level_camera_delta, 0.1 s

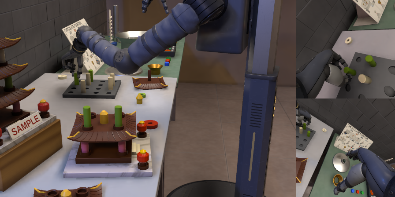R 36 224 1893, 0 100 0, -95 0 32, 96, tips 15 -12 123, 21 106 124, 4 106 125, -13 107 122, -28 104 102. L -323 477 1655, 1 100 0, 73 0 -68, 12, tips 16 -28 124, 15 -66 125, 6 -43 74, -10 -40 66, -22 -39 60. Base. Camera 540, 0 34 94, 100 0 0

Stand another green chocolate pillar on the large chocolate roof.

R500500500 L500500500500500500495t500497500i500505500m500500500r500499499l501500500 B500500500
